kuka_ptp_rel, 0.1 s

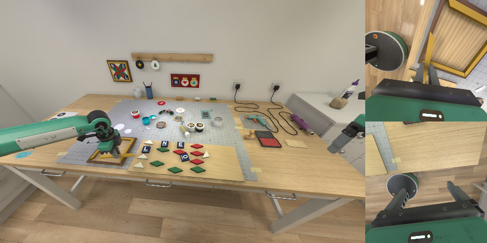R joints 100 90 -76 113 -80 112 -155, 408 -525 263, 0 0 -100, 0 -100 0, 110. L joints 95 66 -103 115 -92 81 -34, 508 341 69, 1 0 -100, 99 12 0, 13. Torso joints 625. Base. Camera 140 3 566, 79 3 -61, 3 -100 0

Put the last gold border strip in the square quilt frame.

L: PTP_REL {A1 -0.53, A2 1.87, A3 0.00, A4 -0.91, A5 -0.46, A6 -0.20, A7 -5.53}
L: GRIP(8.7)
